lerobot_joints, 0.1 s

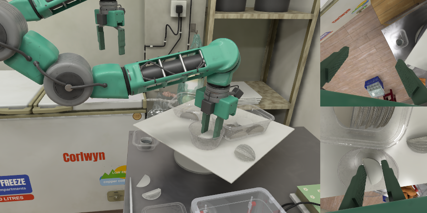R joints 34 13 23 64 138 126 108, 449 -521 1014, 1 5 -100, -10 -99 -5, 32. L joints -32 10 66 36 122 146 154, 473 -59 1198, 0 0 -100, 0 -100 0, 104. Torso joints 515. Base. Camera -156 -832 1424, 69 58 -43, 65 -76 1
{"right_j1.pos": 33.7, "right_j2.pos": 12.6, "right_j3.pos": 22.6, "right_j4.pos": 64.4, "right_j5.pos": 138.2, "right_j6.pos": 126.0, "right_j7.pos": 108.4, "right_grip.pos": 31, "left_j1.pos": -32.0, "left_j2.pos": 9.8, "left_j3.pos": 66.1, "left_j4.pos": 35.9, "left_j5.pos": 121.6, "left_j6.pos": 145.9, "left_j7.pos": 153.5, "left_grip.pos": 100, "t1.pos": 514.8, "forward.pos": 0.0, "left.pos": 0.0, "turn_left.pos": 0.0}

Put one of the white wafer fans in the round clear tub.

{"right_j1.pos": 33.7, "right_j2.pos": 12.6, "right_j3.pos": 22.6, "right_j4.pos": 64.5, "right_j5.pos": 138.3, "right_j6.pos": 126.0, "right_j7.pos": 108.4, "right_grip.pos": 34, "left_j1.pos": -32.0, "left_j2.pos": 9.8, "left_j3.pos": 66.1, "left_j4.pos": 35.9, "left_j5.pos": 121.6, "left_j6.pos": 145.9, "left_j7.pos": 153.5, "left_grip.pos": 100, "t1.pos": 514.8, "forward.pos": 0.2, "left.pos": 0.0, "turn_left.pos": 0.0}
